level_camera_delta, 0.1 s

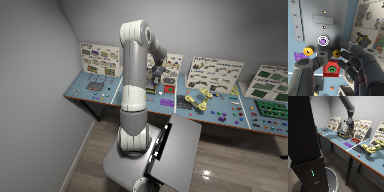R 113 757 690, 0 100 4, 13 -4 99, 20, tips 0 -20 176, 30 16 177, 0 23 179, -30 16 177. Base. Head -64 56. Camera 873, 0 83 56, 100 0 0

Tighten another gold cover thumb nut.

R499500501500551500485t500508497i500500500m500491498r500500500 B500500500
